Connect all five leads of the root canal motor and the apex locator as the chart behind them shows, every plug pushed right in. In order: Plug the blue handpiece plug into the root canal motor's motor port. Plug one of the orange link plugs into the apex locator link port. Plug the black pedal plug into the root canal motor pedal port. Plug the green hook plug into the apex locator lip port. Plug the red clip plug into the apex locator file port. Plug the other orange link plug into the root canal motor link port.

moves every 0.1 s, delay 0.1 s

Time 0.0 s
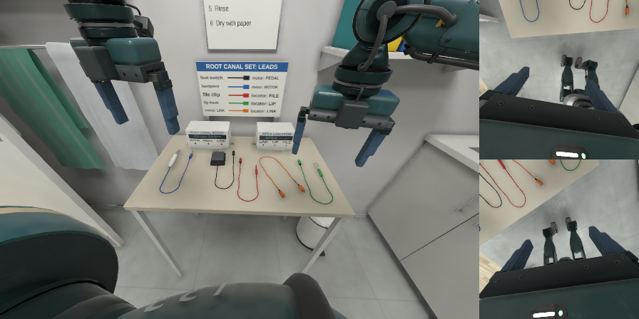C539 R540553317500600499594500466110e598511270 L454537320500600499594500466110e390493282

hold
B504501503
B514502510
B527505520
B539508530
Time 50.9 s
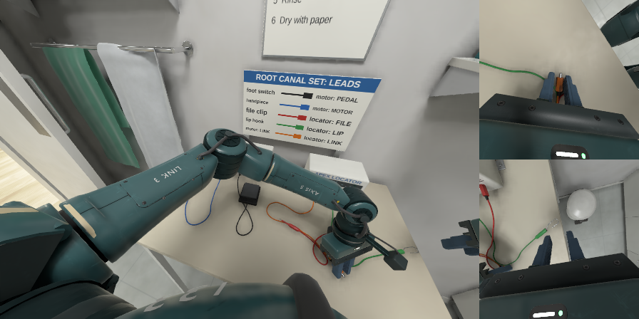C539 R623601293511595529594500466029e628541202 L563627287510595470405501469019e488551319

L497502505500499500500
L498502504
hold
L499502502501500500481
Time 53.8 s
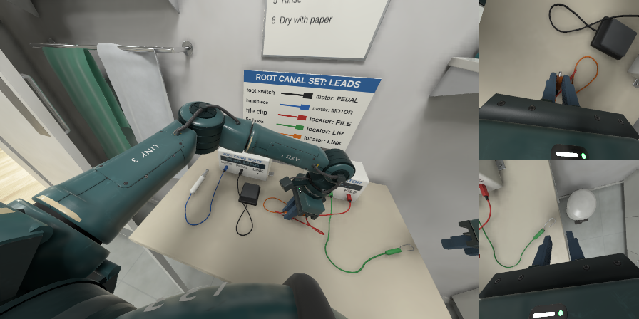C539 R623601293510595529594500466029e627541202 L531613322470595506514499599012e477540326

L485499520500535500500
L485499520500535501500
L485498520500534501500
L486499520500534501500
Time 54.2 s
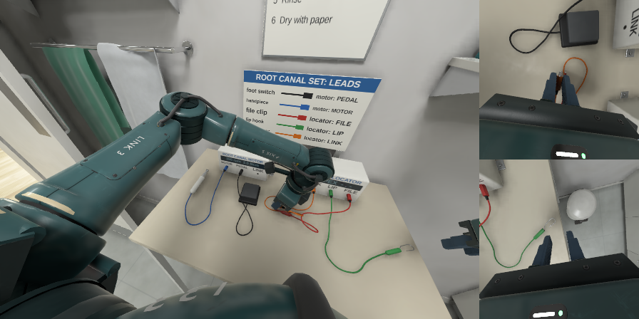C539 R623601293510595529594500466029e628541202 L525612331477595521562498578012e469537329

L486499520499534500500
L486499519499535500500
L486499519500535501500
L486499519500534501500
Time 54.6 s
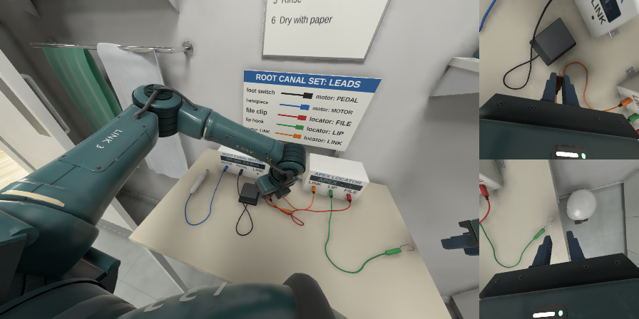C539 R623601293510595529594500466029e628541202 L519612340490595529593498536012e456534332

L486499518499534501500
L487500518499534501500
L490505523500531501500
L495510528500526501500
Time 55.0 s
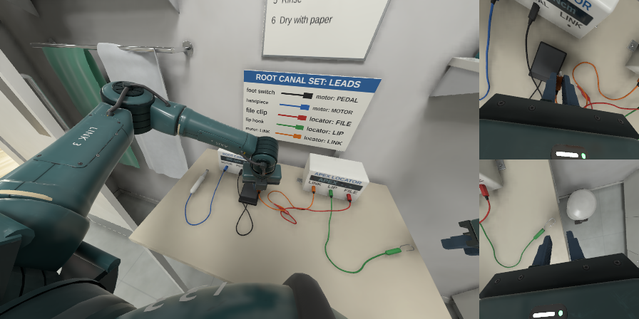C539 R624601293510595529594500466029e628541202 L513612348505595530599499486012e442533333

L502516530500516500500e499509501
L507518529
L507512521
L505506513
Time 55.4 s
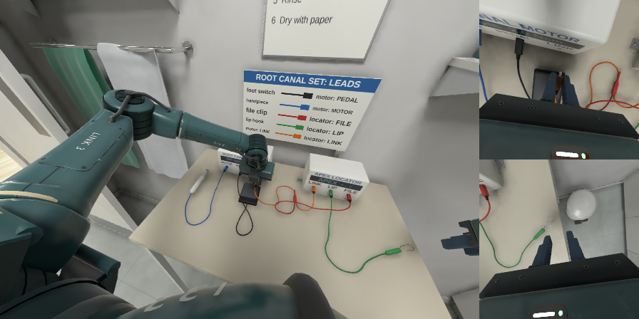C539 R623601293511595529594500466029e627541202 L514618361511595528594499467012e440537333

L503501506
hold
L500500500
hold
